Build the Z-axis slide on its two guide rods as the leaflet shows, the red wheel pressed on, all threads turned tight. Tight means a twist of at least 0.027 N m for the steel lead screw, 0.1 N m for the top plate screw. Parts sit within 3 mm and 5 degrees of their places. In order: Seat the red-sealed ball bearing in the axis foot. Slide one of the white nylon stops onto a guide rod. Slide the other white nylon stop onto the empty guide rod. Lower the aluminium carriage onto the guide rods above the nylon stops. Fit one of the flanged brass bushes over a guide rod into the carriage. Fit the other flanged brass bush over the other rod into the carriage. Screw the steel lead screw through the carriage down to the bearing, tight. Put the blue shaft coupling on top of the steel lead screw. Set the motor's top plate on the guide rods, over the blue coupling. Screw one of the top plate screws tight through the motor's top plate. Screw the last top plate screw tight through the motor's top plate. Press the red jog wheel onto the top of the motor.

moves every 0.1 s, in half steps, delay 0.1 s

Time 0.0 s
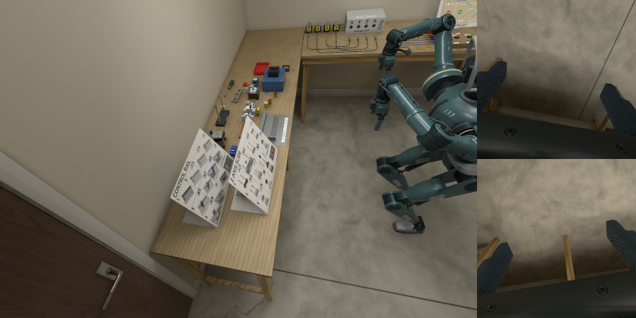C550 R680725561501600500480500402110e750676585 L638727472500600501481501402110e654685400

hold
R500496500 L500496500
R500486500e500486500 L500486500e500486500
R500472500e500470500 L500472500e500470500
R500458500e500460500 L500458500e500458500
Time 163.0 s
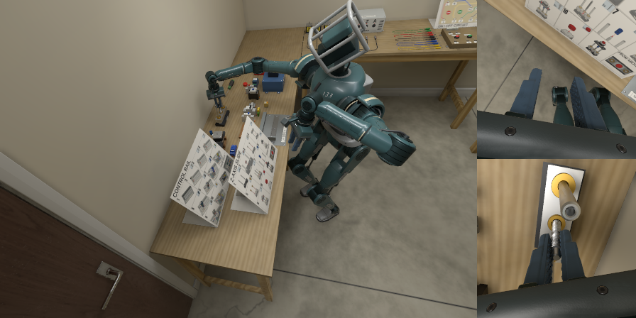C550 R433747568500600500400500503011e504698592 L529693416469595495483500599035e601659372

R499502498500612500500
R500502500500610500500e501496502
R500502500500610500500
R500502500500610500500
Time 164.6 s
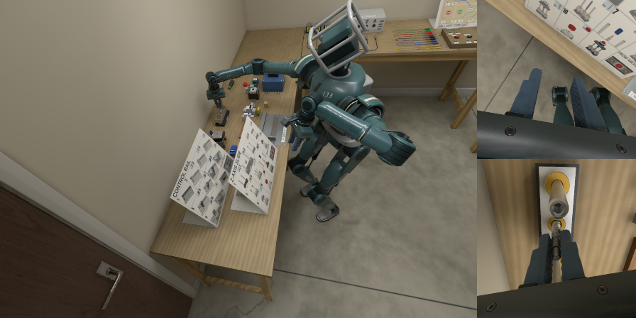C550 R433748568500600500598500482011e504700591 L529693416469595495483500599035e601660372

R500502500500612500500
R500502500500594500500
R500502500500550500500
R500500500500516500500
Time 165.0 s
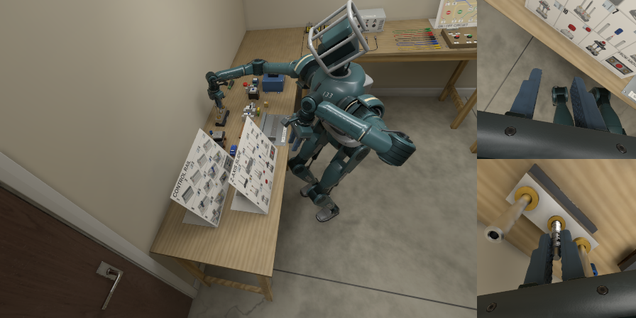C550 R432748568500600500562500422011e504701591 L529693416469595495483500599035e601660372

hold
hold
R500500500500498500509
hold
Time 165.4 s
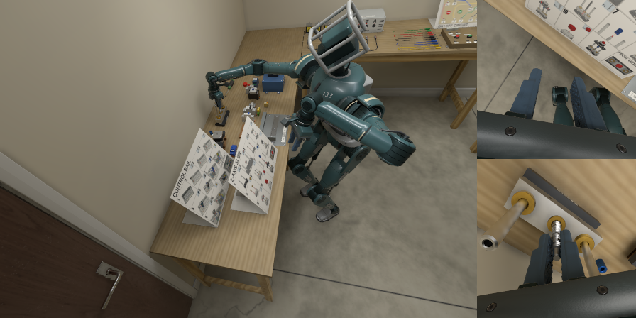C550 R432748568500600500560500420011e504701591 L529693416469595495483500599035e601660372

hold
hold
R500500500500484500500
R500500500500442500500
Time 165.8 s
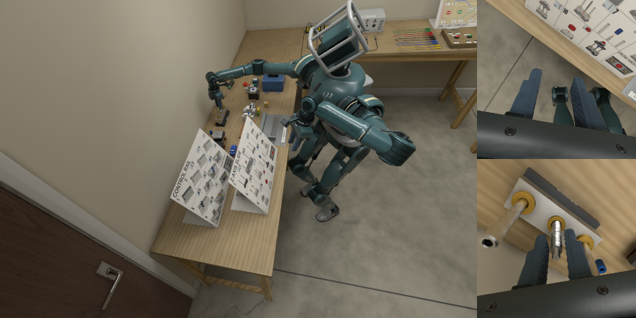C550 R433748568500600500562500421020e504701591 L529693416469595495483500599035e601660372

R500500500500406500500
R500500500500392500500
R500500500500390500500
R500500500500390500500
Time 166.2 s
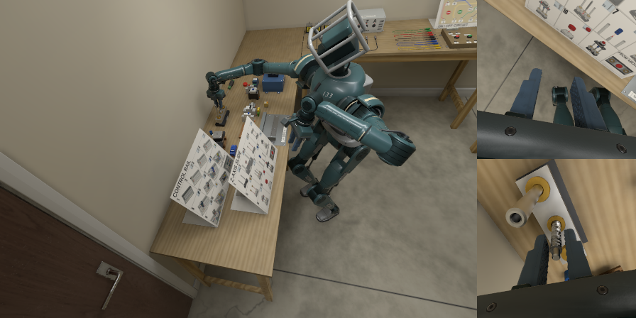C550 R433748568500600500597500477020e504701591 L529693416469595495483500599035e601660372

R500500500500390500500
R500500500500390500500
R500500500500388500500
R500500500500388500500
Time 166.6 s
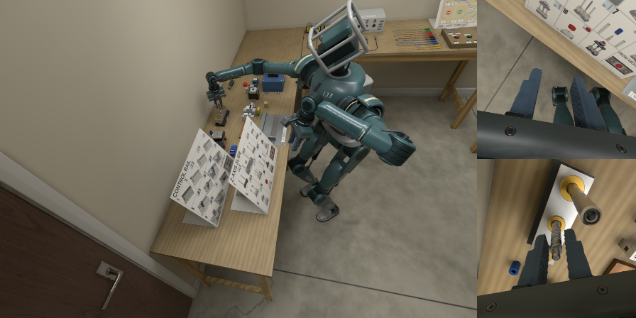C550 R433748568500600500583500556020e504700592 L529693416469595495483500599035e601660372

R500500500500390500500e498492501
R500500500500390500500
R500500500500390500500
R500500500500390500500
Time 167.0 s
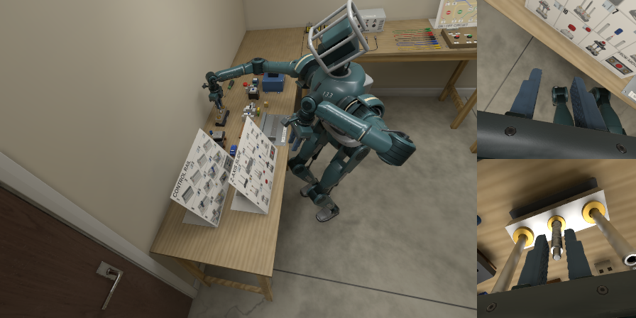C550 R433748568500600500515500599020e504699592 L529693416469595495483500599035e601659372

R500500500500390500500
R500500500500390500500
R498500501500390500500
R498500501500390500500
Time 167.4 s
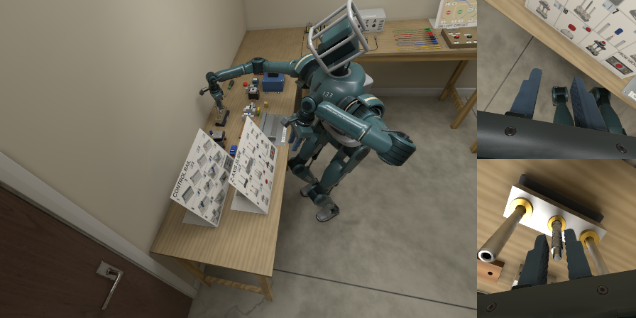C550 R433749568500600500438500578020e504698592 L529693416469595495483500599035e601659372

R500500500499406498500
R500500500500448500500
hold
hold
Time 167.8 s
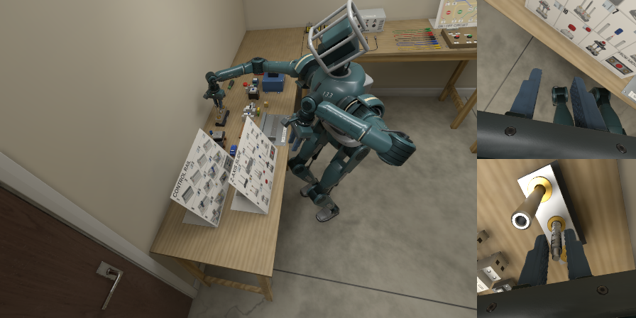C550 R432748568500600500407500536020e504698592 L529693416469595495483500599035e601659372

R500500500499500498489
hold
R500500500500500500500
hold
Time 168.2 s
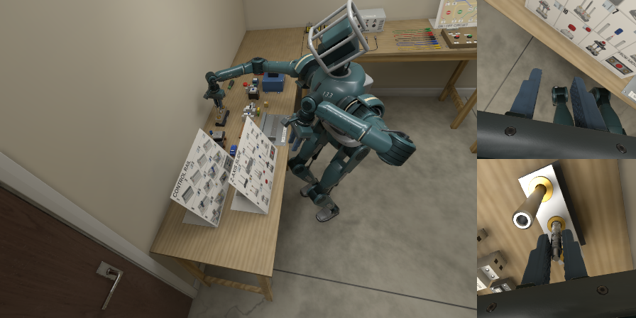C550 R432748568500600500407500536011e504698592 L529693416469595495483500599035e601659372

R500500500500518500500
R500500500500558500497
R500500500500592500500
R500500500500604500500
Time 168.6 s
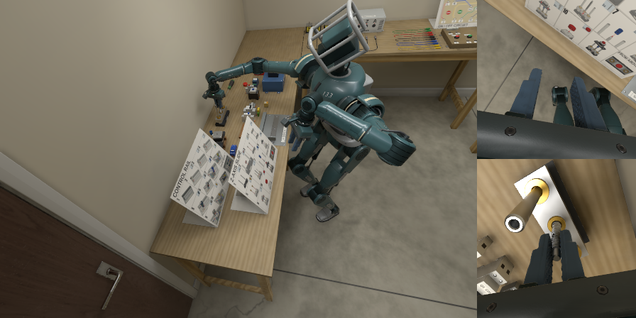C550 R432749568500600500420500560011e504699592 L529693416469595495483500599035e601659372

R500500500500606500500
R500500500500608500500
R500500500500608500500
R502500499500608500500
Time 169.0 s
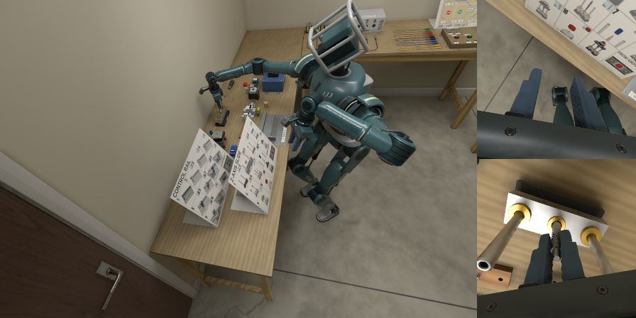C550 R432749568500600499487501599011e504699592 L529693416469595495483500599035e601659372

R502500499502608499500
R499500498502608499500e499496498
R500500500500606500500
R500500500500606500500
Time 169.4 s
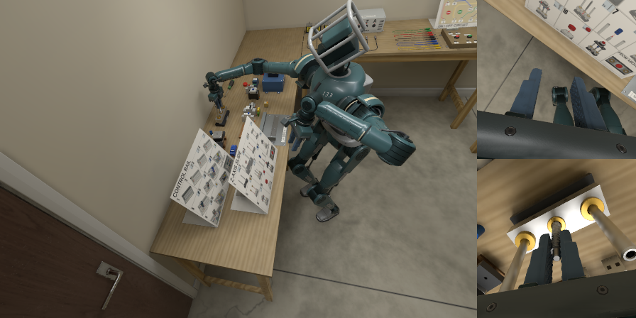C550 R432749568500600500563500578011e504699592 L529693416469595495483500599035e601660372

R499500498500606500500
R499500498500608500500
R499500498500608500500
R499500498500606500500
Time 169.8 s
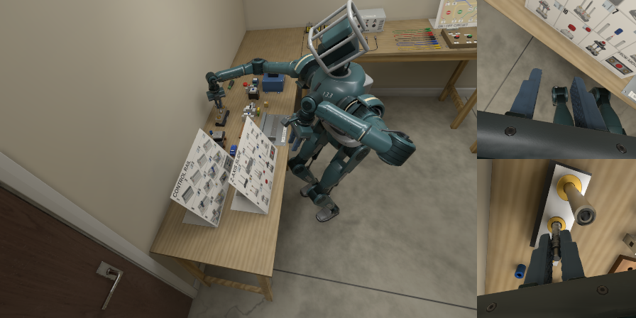C550 R432749568500600500600500509011e504700591 L529693416469595495483500599035e601660372

R499500498500606500500
R499500498500608500500
R500500500502594499500
R501500502502560499500
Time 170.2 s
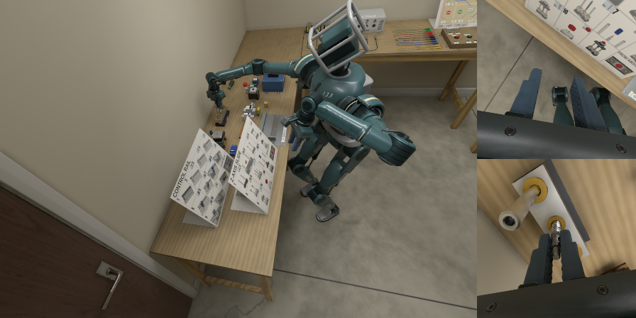C550 R432749568500600500577500436011e504701591 L529693416469595495483500599035e601660372

R502500501500530500500
R502500499500516500500
R500500500500510500500
hold
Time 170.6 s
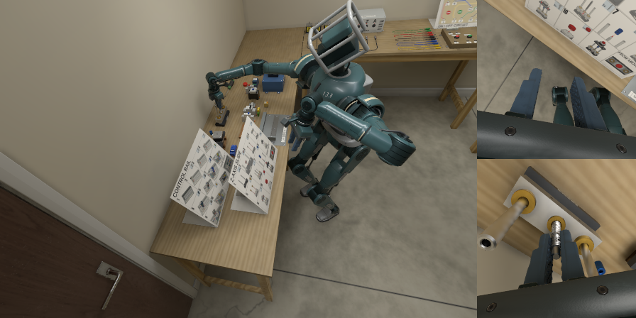C550 R432749568500600500561500421011e504701591 L529693416469595495483500599035e601660372

hold
R500500500500500500509
hold
hold
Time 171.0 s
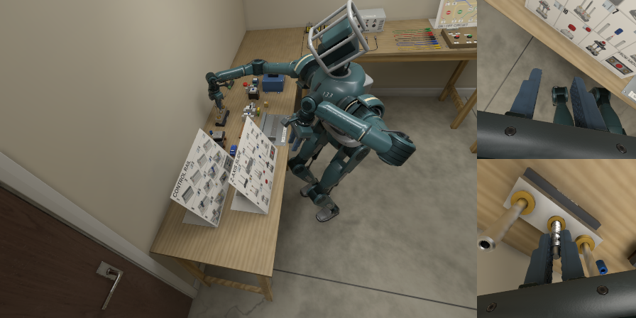C550 R432749568500600500560500420019e504701591 L529693416469595495483500599035e601660372

hold
R500500500500486500500
R500500500500452500500
R500500500500426500500
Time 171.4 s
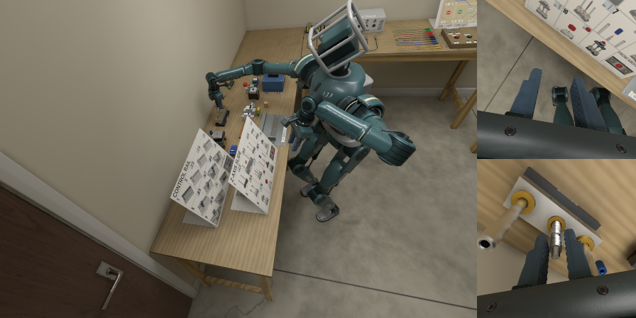C550 R432749568500600500567500426020e504701591 L529693416469595495483500599035e601660372

R500500500500416500500
R500500500500414500500
R500500500500412500500
R500500500499412498500
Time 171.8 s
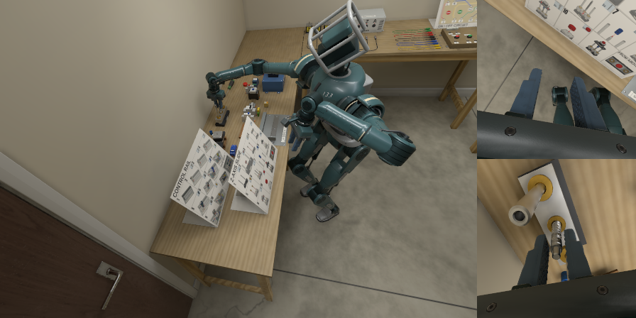C550 R432749568500600500598500479020e504701591 L529693416469595495483500599035e601660372

R500500500499412498500
R500500500500426500500
R500500500500460500500
hold
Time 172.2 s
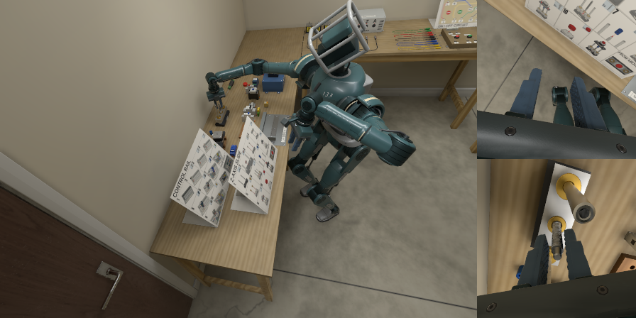C550 R432749568500600500594500535020e504700591 L529693416469595495483500599035e601660372

hold
R500500500500500500489
hold
hold
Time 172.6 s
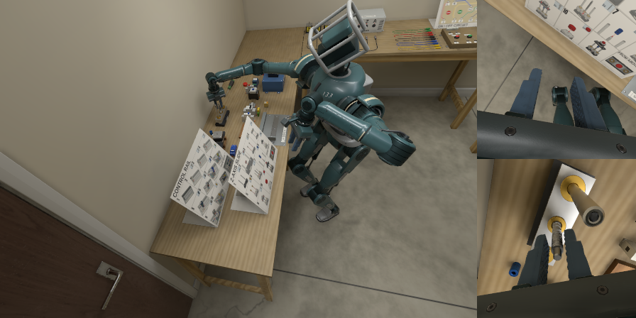C550 R432749568500600500593500537012e504700591 L529693416469595495483500599035e601660372

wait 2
R500500500500500500497
R500500500500518500500
R500500500501558502500
R500500500501592502500
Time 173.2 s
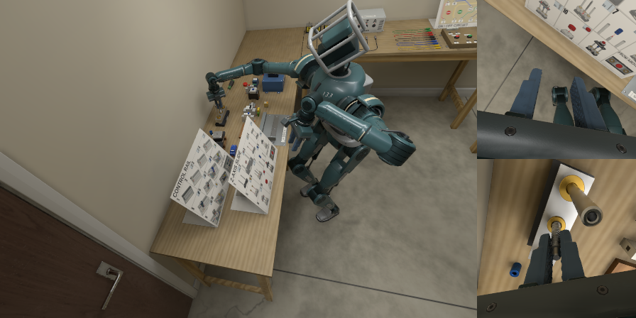C550 R433749568500600500596500527011e504700592 L529693416469595495483500599035e601660372

R500500500500604500500
R499500498500608500500
R500500500500608500500
R500500500500594500500e500498500
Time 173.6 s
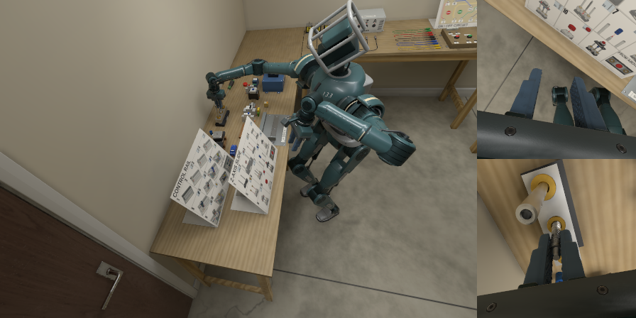C550 R432749568500600500588500452011e504701591 L529693416469595495483500599035e601660372

R500500500500560500500
R500500500500530500500
R500500500500516500500
R502500499500510500500
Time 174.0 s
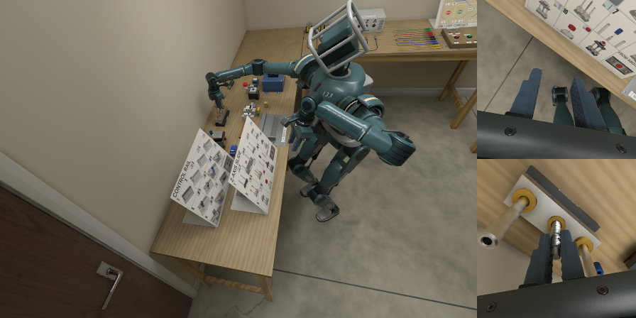C550 R432749568500600500563500422011e504701591 L529693416469595495483500599035e601660372

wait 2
R500500500500500500496
R500500500500500500504
hold
R500500500500504500500
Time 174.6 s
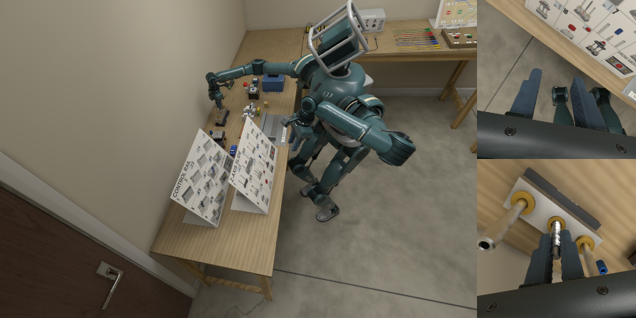C550 R432749568500600500560500420011e504701591 L529693416469595495483500599035e601660372

R500500500500512500500
R500500500500514500500
R500500500500512500500
R500500500500508500500
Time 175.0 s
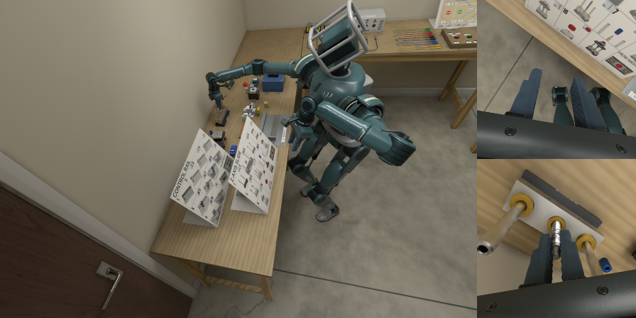C550 R432749568500600500553500415011e504701591 L529693416469595495483500599035e601660372

hold
hold
R500500500500500500510
hold
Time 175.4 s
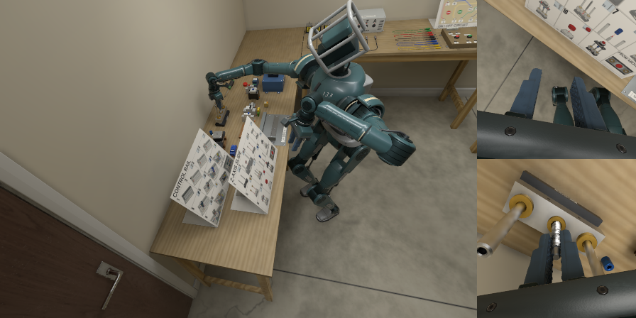C550 R432749568500600500552500415017e504701591 L529693416469595495483500599035e601660372

hold
hold
R500490500
R500470500
R501454498500498500500
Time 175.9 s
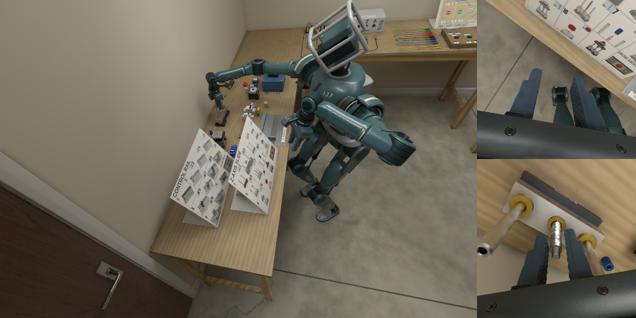C550 R432748568500600500552500415021e504700591 L529693416469595495483500599035e601660372

R501450496502488499500
R498458494503478497515
R497472490505468496500
R497482488505464496500
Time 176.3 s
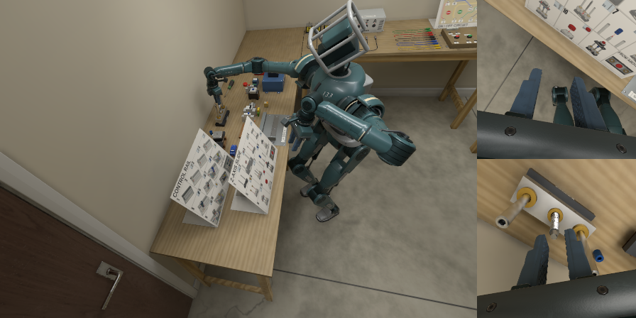C550 R432738567501600502562501421026e502696589 L529693416469595495483500599035e601660372

R497486488505462496500
R497486488505462496500
R497486488505462496500
R497486488505462496500
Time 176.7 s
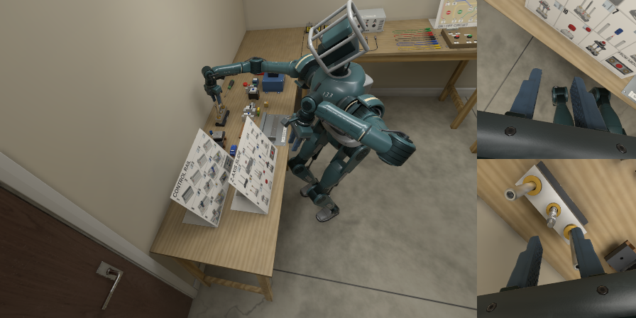C550 R432735564502600506582502442036e500695585 L529693416469595495483500599035e601660372

R497486488505464496500
R496486486505464496500
R494486487505462496500
R494486485505462496500
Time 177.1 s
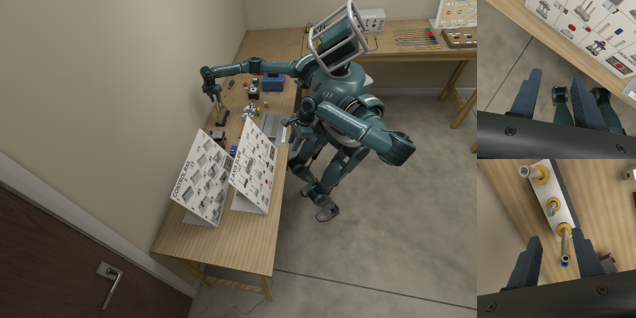C550 R431732562502599511594502467036e498692582 L529693416469595495483500599035e601660372

R493488481506462498500
R492488479506462498500
R492488477506464498500
R491488475506464500500
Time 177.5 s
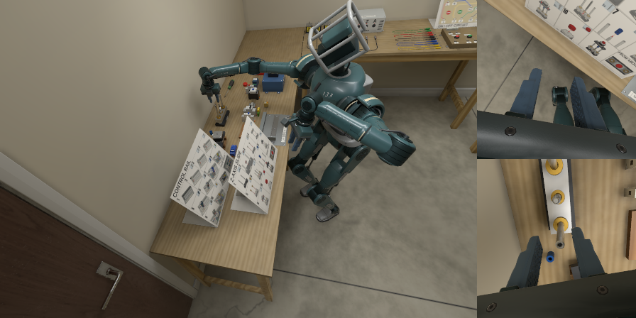C550 R429729558500599516600501496036e496691578 L529693416469595495483500599035e601660372

R490488472506462500500
R489490468506462500500
R487496468507462502500
R486504471505462503500
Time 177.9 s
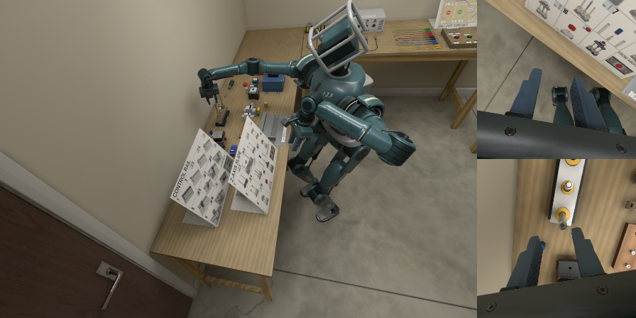C550 R427727551495598520597501524036e495689574 L529693416469595495483500599035e601660372

R486514471505464503500
R484526471505464503500
R482540474507462502500
R479552477505462503500
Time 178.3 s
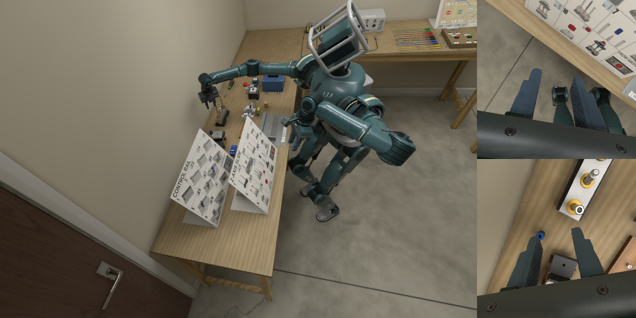C550 R424731545487597521587501550036e494691572 L529693416469595495483500599035e601660372

R477564477505462503500
R477572477505462505500
R477578477504462505500
R477578477504464505500
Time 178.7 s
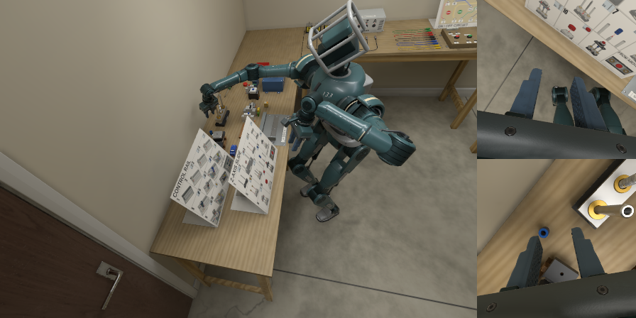C550 R419745540478595520569500573036e494698570 L529693416469595495483500599035e601660372

R478576479504466505500
R481566482504470505500
R486552485503476503500
R491534490502484501500
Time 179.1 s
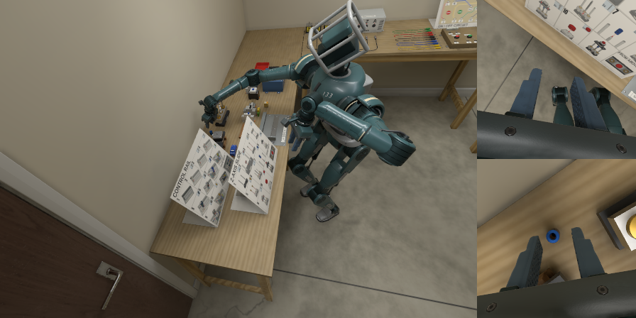C550 R415761536471594517549500587036e494704567 L529693416469595495483500599035e601660372

R495514495
hold
hold
R502518499
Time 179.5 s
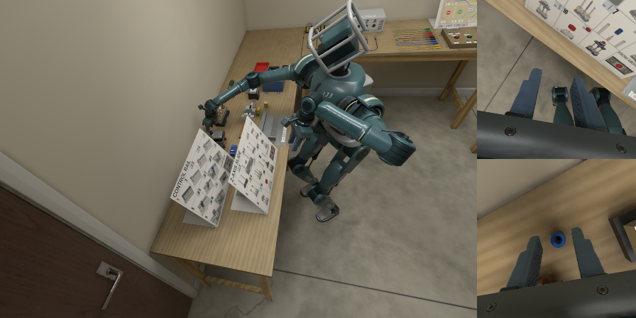C550 R414764535470594516545500589036e494705566 L529693416469595495483500599035e601660372

R502536499
R500542500
R499530502
R500518500
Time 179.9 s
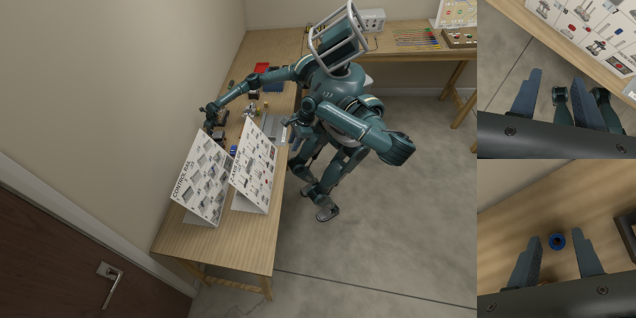C550 R414770535470594516545500589036e494708564 L529693416469595495483500599035e601660372

hold
hold
R500498500498500501464
hold
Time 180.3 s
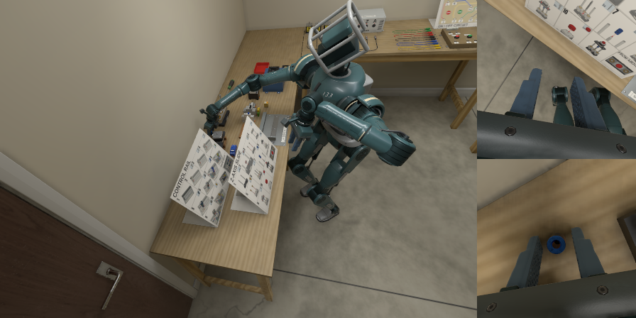C550 R414772534470594516545500589035e494708564 L529693416469595495483500599035e601660372

hold
hold
hold
hold
